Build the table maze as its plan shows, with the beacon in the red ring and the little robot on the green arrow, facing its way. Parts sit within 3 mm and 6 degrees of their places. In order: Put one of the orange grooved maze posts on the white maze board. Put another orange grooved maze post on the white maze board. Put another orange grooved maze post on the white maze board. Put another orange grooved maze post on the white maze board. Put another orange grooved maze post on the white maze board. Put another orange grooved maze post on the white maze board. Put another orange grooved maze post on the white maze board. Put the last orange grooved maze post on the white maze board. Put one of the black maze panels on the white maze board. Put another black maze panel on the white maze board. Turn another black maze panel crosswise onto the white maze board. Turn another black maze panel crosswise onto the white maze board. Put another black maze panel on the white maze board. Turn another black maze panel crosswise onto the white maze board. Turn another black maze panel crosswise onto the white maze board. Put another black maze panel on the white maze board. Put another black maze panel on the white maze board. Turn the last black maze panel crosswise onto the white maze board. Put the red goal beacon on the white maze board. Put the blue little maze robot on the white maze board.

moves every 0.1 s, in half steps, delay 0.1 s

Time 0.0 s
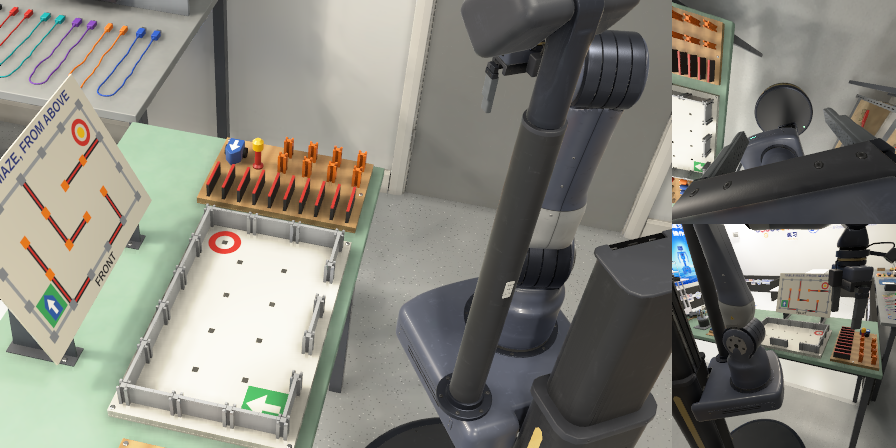C543 R595712559500600501594500535110e594640475

hold
B504498500
B515494500
B530488500
B542483500
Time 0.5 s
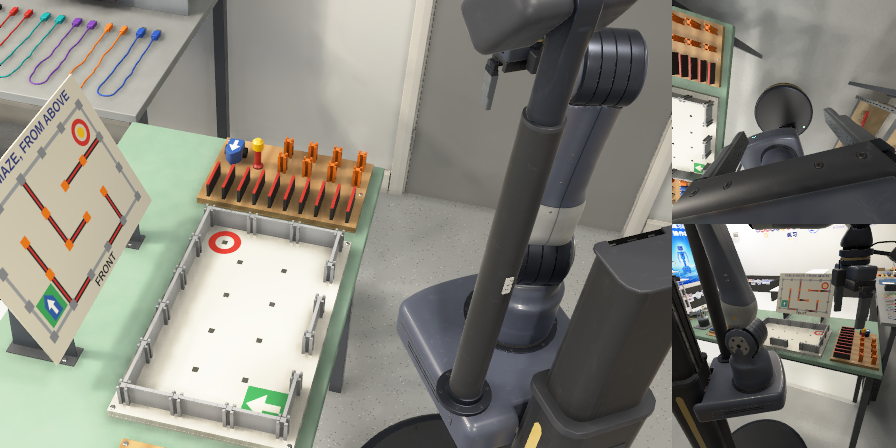C543 R595712565500600501594500535110e595640482

B549480499
B552479499
B549480500
B542482500
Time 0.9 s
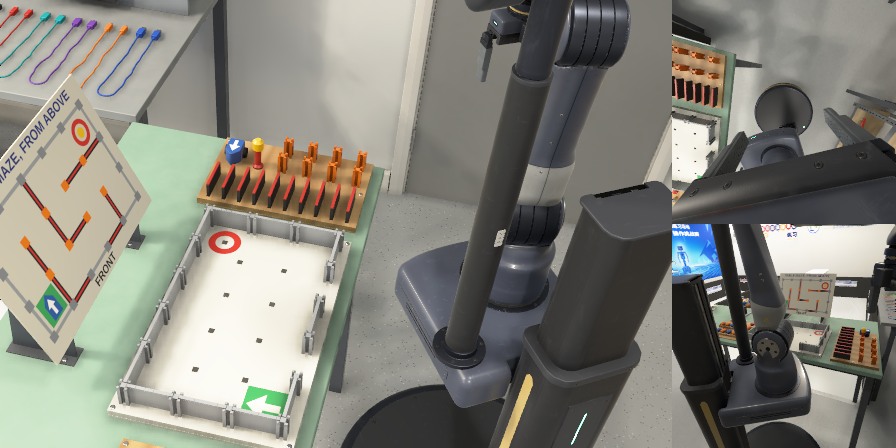C543 R596712589500600501594500535110e595640505

B531487500
B517493500
hold
hold
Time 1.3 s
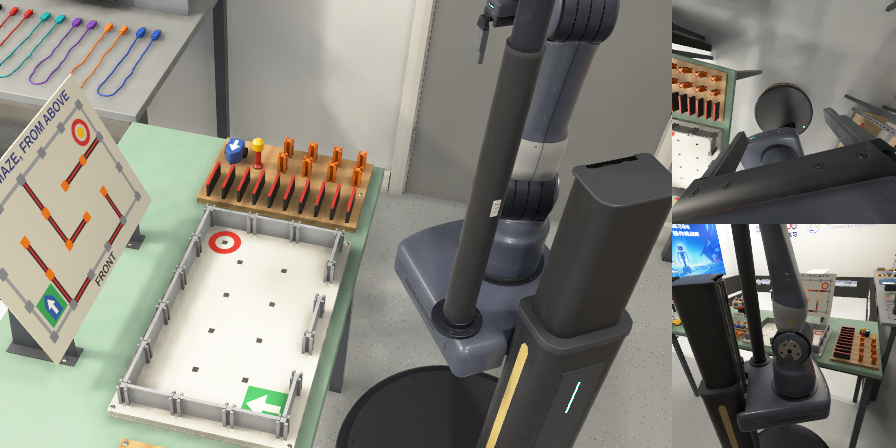C543 R596712599500600500594500535110e596640514

hold
hold
R481508499500494500493
R459518495500486500480
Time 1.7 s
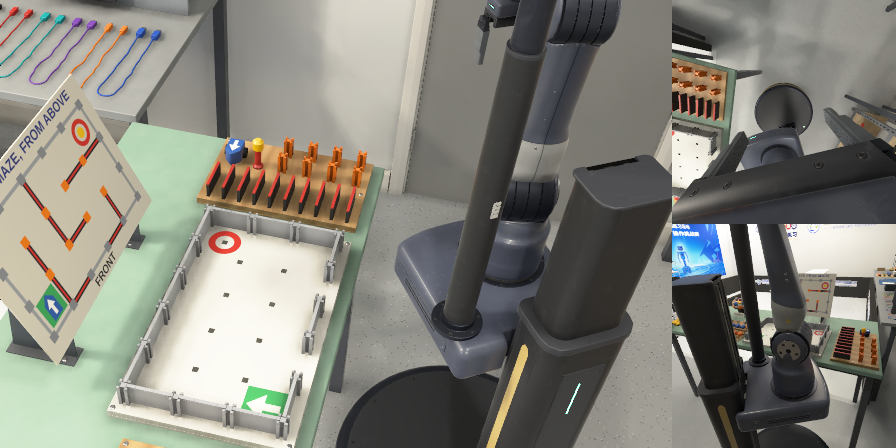C543 R595713598500600501593500536104e596640514

R435530493500478500500
R422536493500474500482
R415540493500472500500
R414544491501470502482
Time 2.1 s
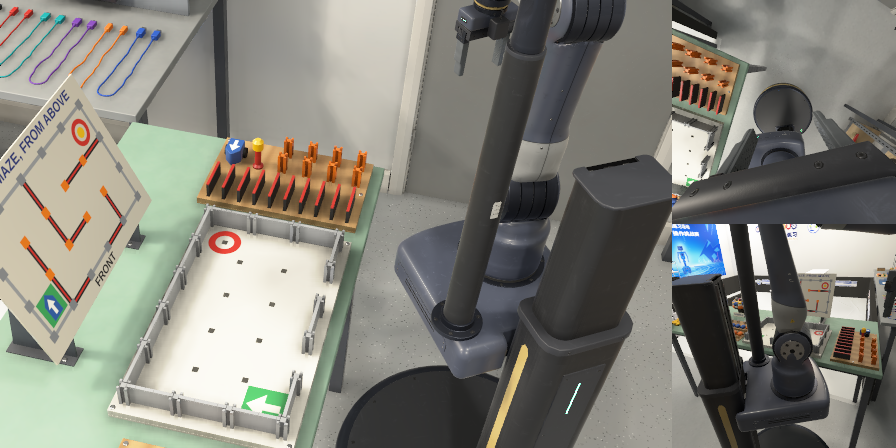C543 R581719597501600501586499551078e597640516

R414548491499470503500
R414548491498470501482
R414552491498470501500
R417554492501470502482
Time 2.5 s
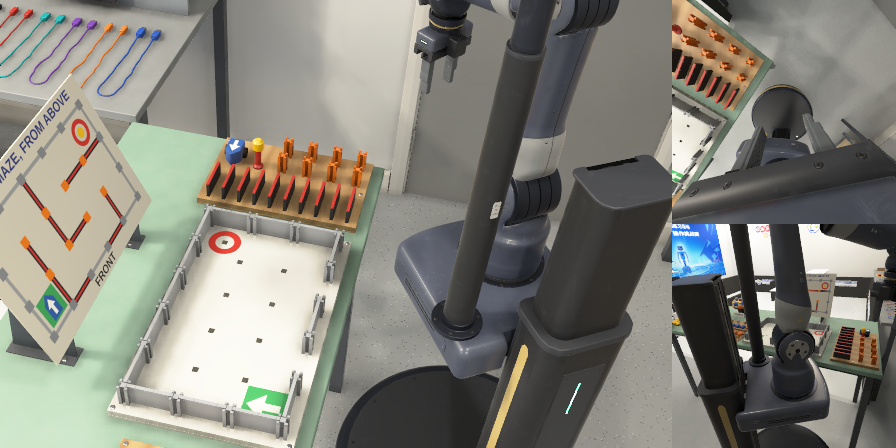C543 R560731594501600500571500571051e595640525

R419556493501470502500
R419558493499468503489
R424564493499468503500
R429568494501470502500
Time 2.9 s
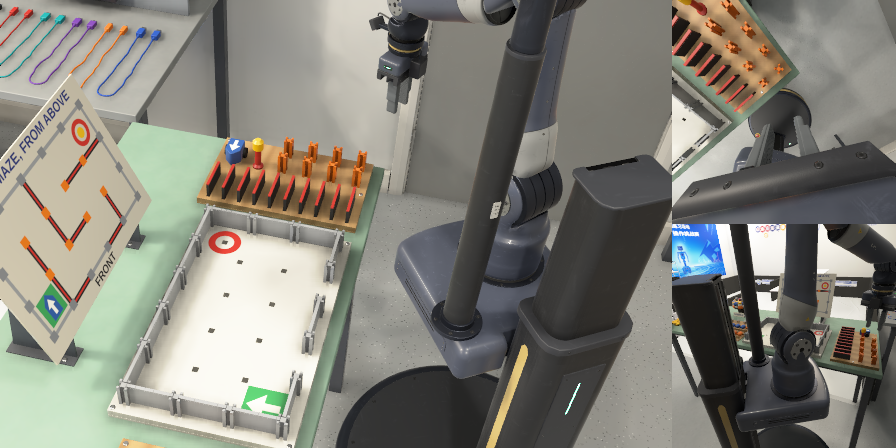C543 R544742593500600500555500584031e589640533

R436572495501470502500
R441578495499470503500
R452584496499472503500
R465582498501472502500
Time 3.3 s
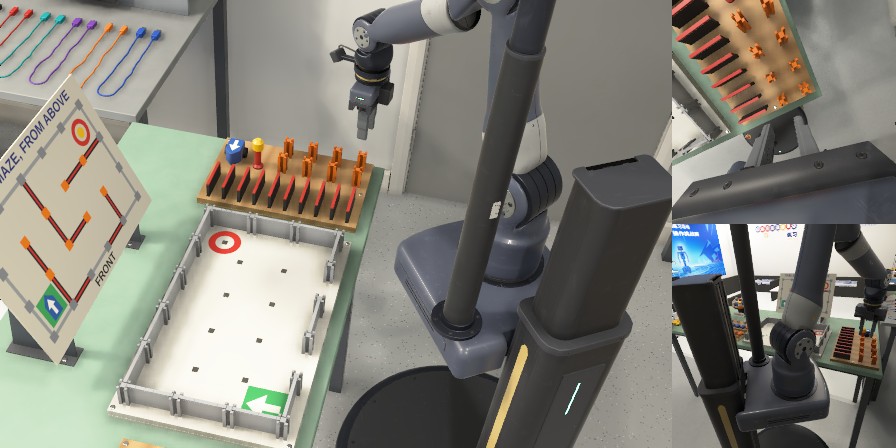C543 R530759591500600500535500594031e576644544

R481570499500476500500
R493550499500484500500
R500526500501492502500
hold
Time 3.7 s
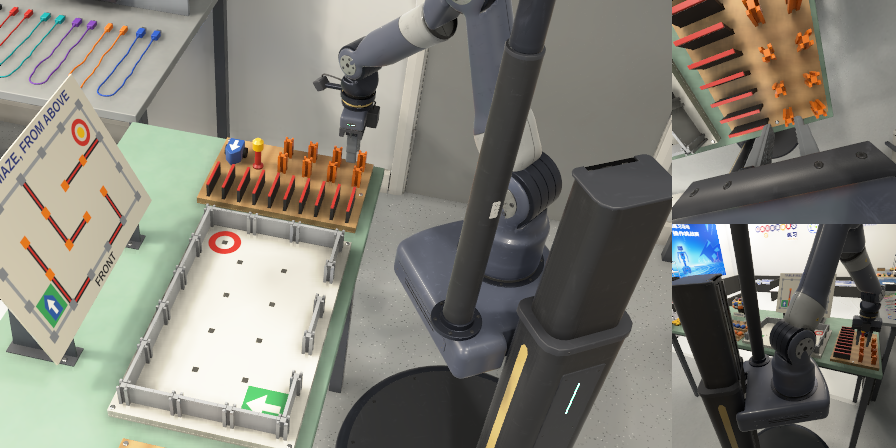C543 R526773591500600500520500598031e566650553

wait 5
R502498499
hold
hold
hold
R517510502
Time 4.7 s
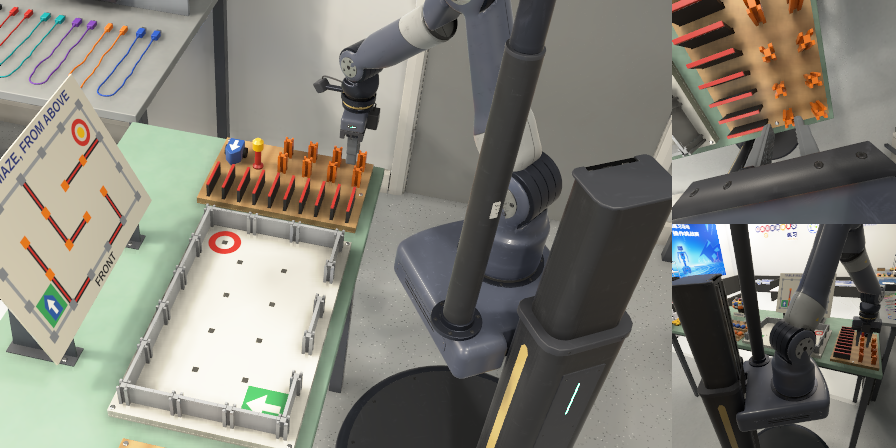C543 R526773591500600500520500598031e566650552

R527522504501502502500
R522530502
R509532500
R502536499
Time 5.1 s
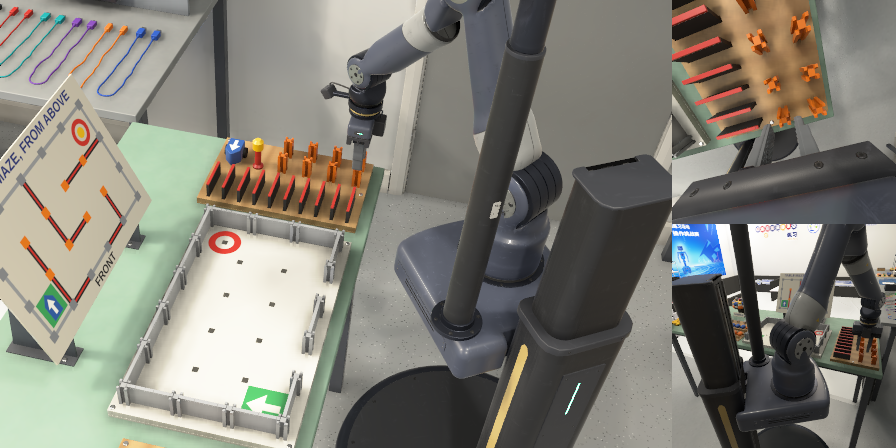C543 R530778592499600500521500598031e566651555

R500538500
R502532499
R502520499
R502508499
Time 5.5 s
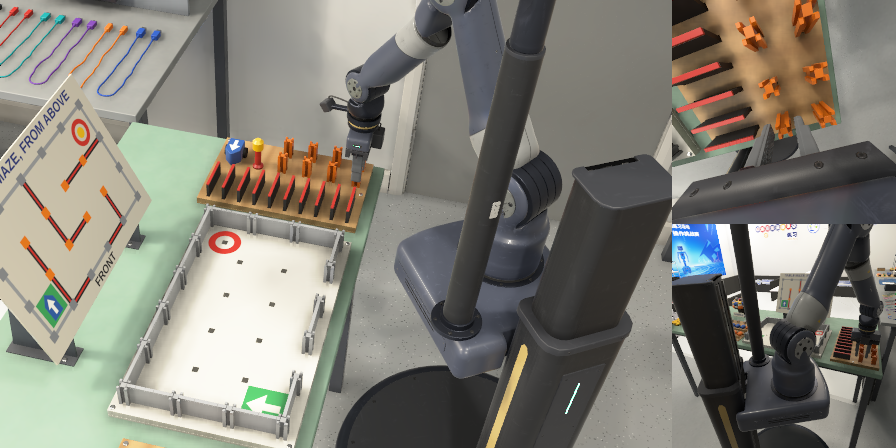C543 R530786592499600500521500598031e561655560

R502502499
hold
R503500501500500500469
hold
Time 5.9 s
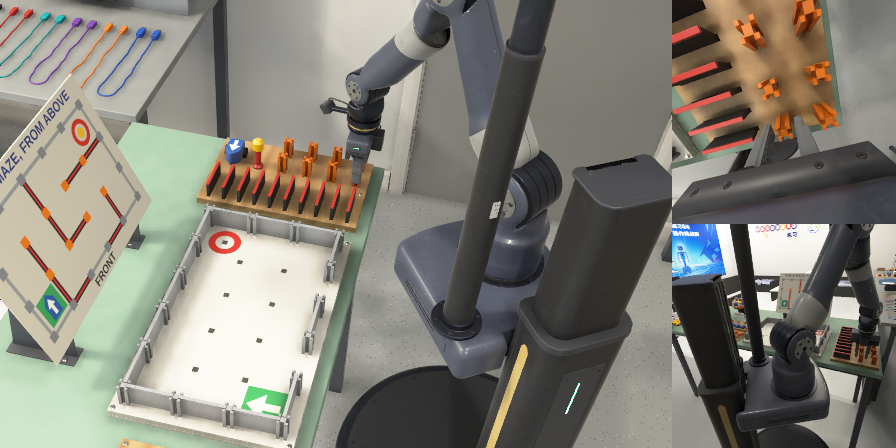C543 R530786592499600500521500598025e561655560

R502498499
hold
hold
hold
R500478500
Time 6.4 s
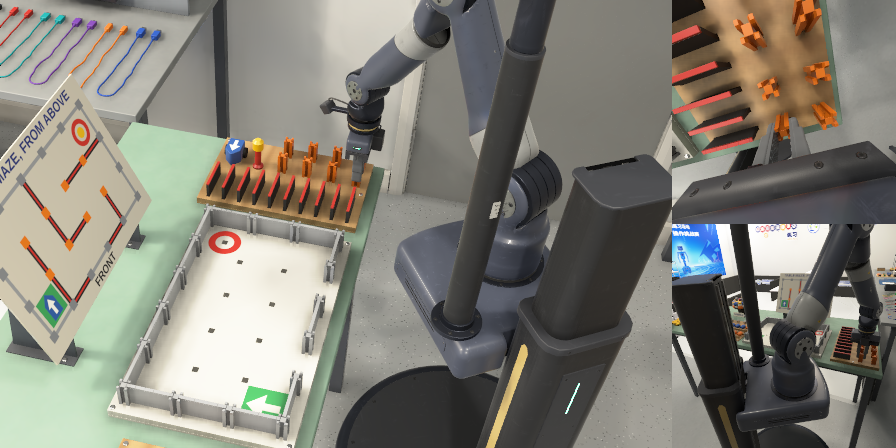C543 R530786591499600500521500598018e561655560

R501456497
R496434484
R489424465
R478430441
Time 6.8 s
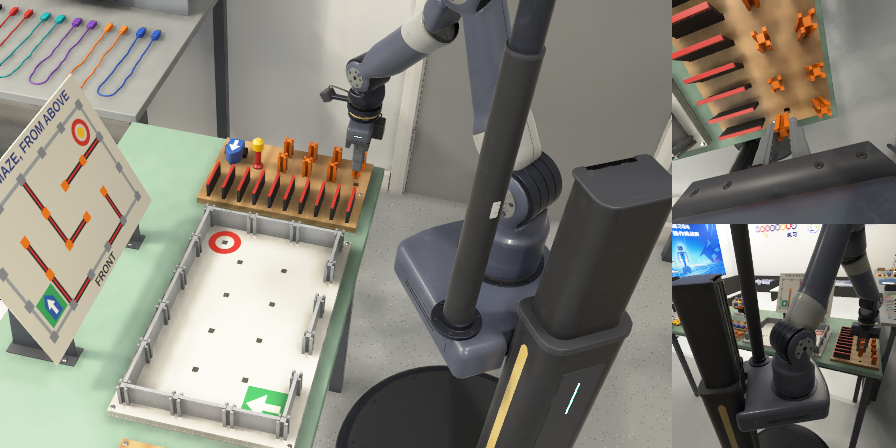C543 R528773588499600501521499598018e567649551

R472448420
R467464407
R467478402
R465488403
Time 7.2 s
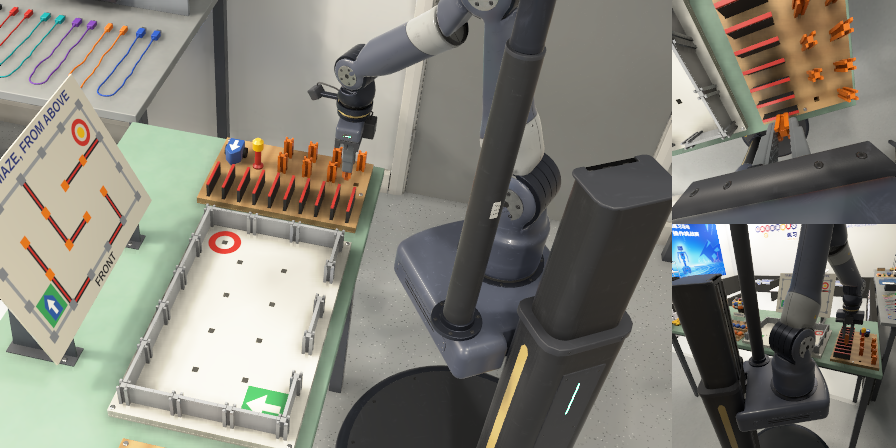C543 R521765569500600501521499598018e571644538

R464494401
R463498400
R463500400
R464500401
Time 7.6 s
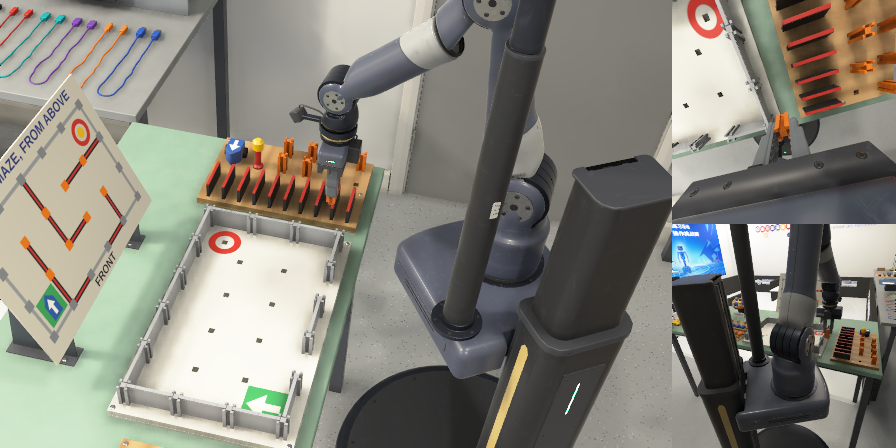C543 R514764550499600501521499598018e570644532

R464500401
R463500400
R463500400
R461500401
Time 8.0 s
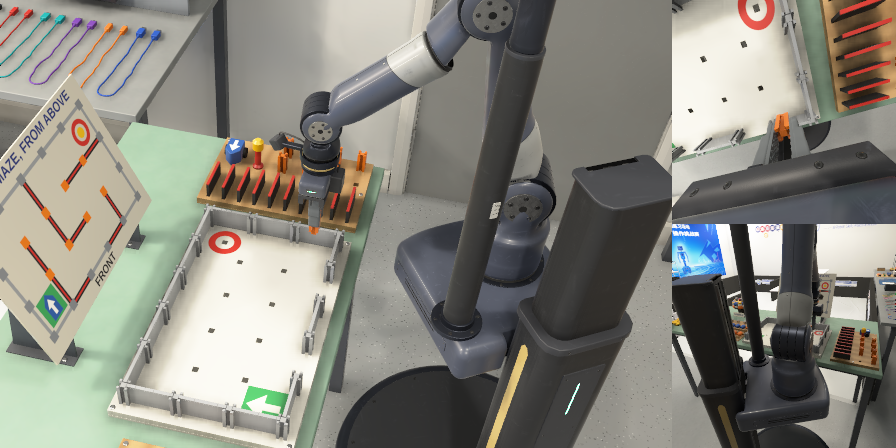C543 R505764525499600501521499598018e565645524

R463500400
R463500400
R461502401
R462502402
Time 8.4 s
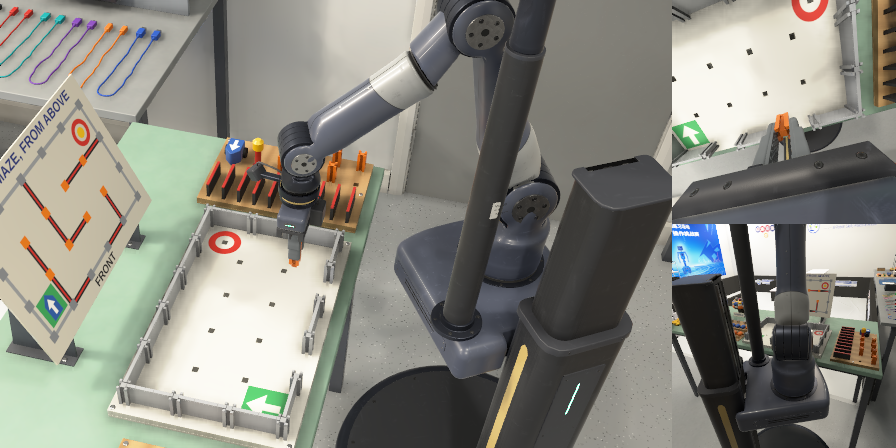C543 R497764503499600501521500598018e559648516

R463500400
R463500400
R462504402
R463510404
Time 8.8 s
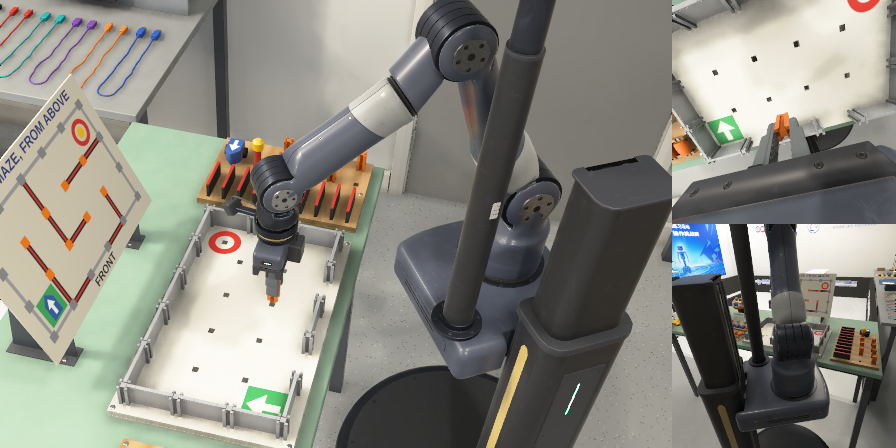C543 R489764481500600500521500598018e551653506

R464518406
R468532413
R472546425
R481552451
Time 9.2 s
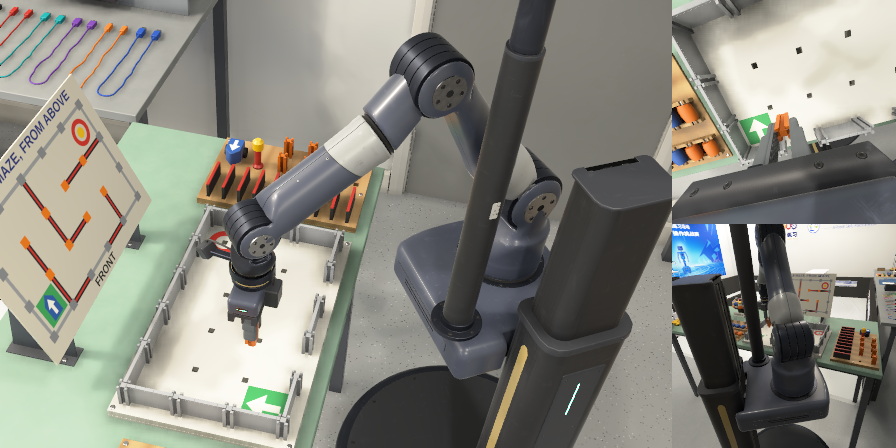C543 R482770464500600500521500598018e545660497

R492546477
R499526494
R501508502
hold
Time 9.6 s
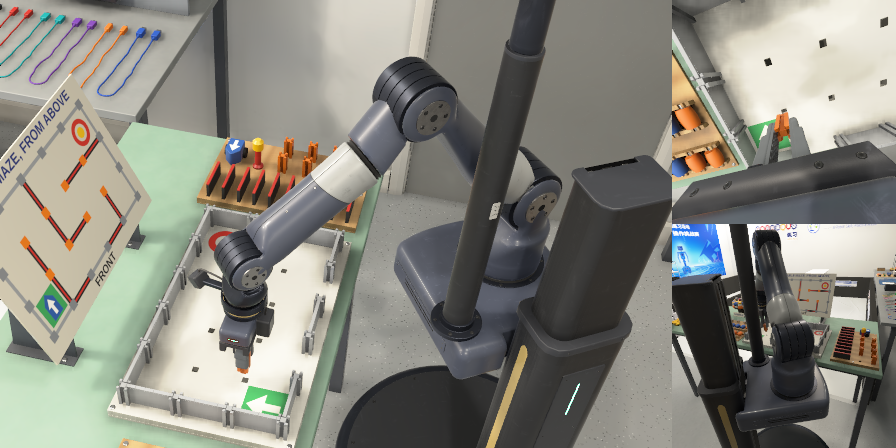C543 R480778459499600500521500598018e539667492

R501498502
R501500502
R503514501
R503526501499500498500
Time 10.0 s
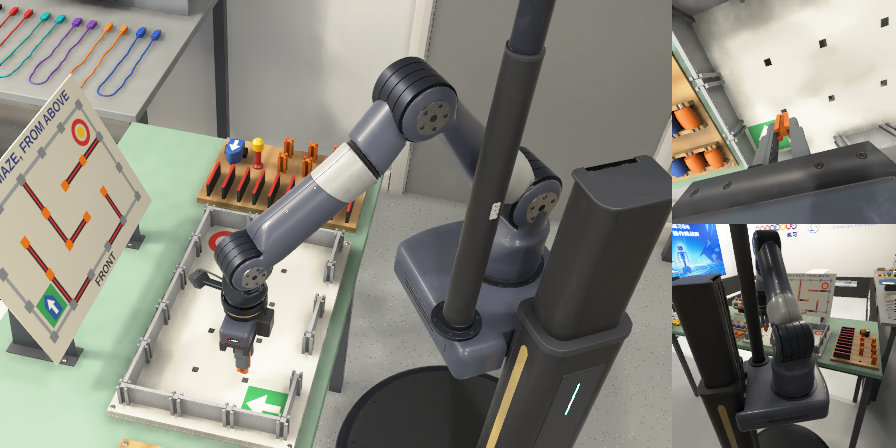C543 R480779459499600500521500598018e539667491

R503528501
R503524501
R503520501
R501518502
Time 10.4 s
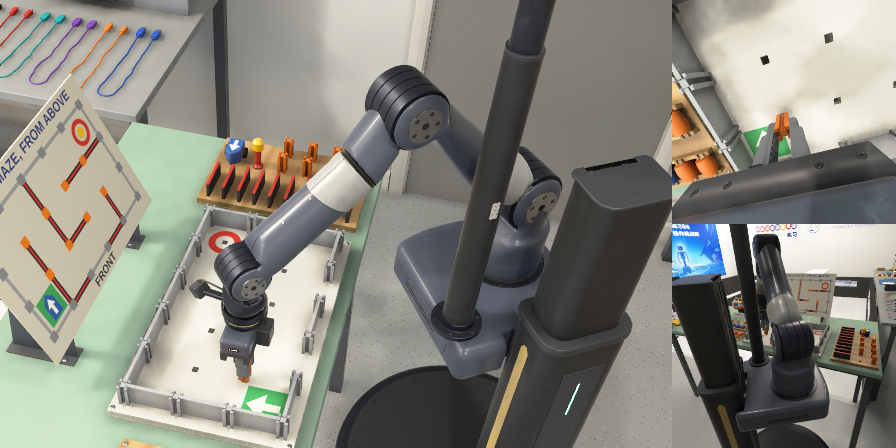C543 R481785459500600500521500598018e536670490

hold
R501502502
hold
hold
R501500502500500500514
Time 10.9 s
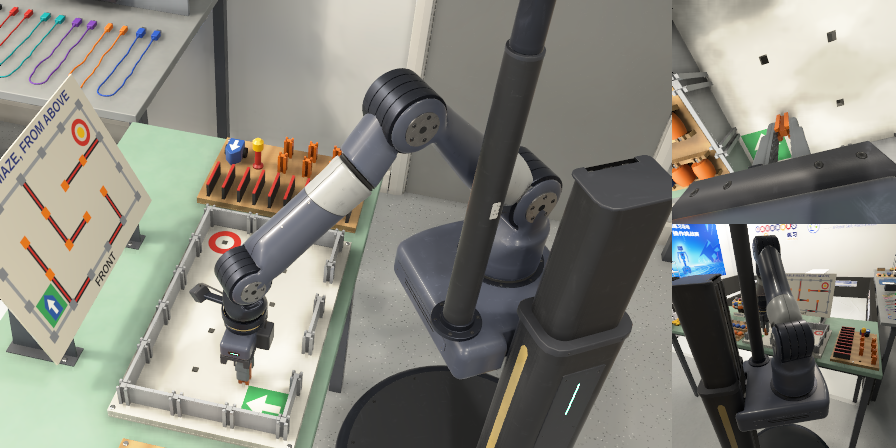C543 R480786459500600499521501598018e536671490

hold
hold
hold
R503490501
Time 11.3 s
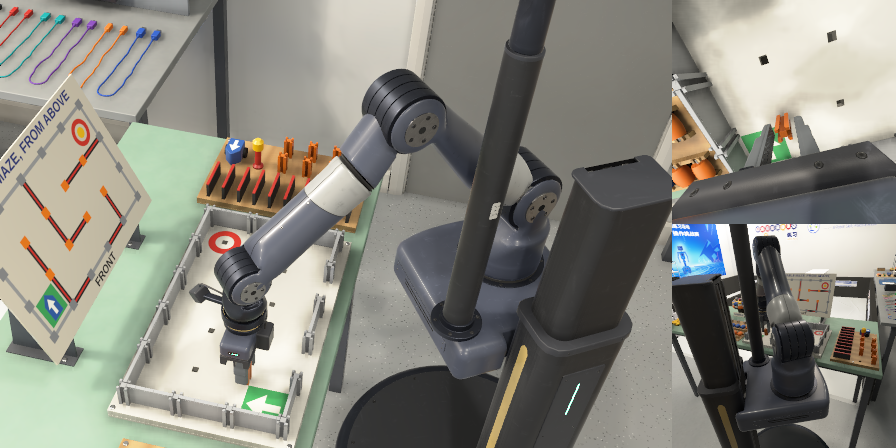C543 R480786459500600499521500598032e536671490

R503478501
R501460502
R502444504
R509446527
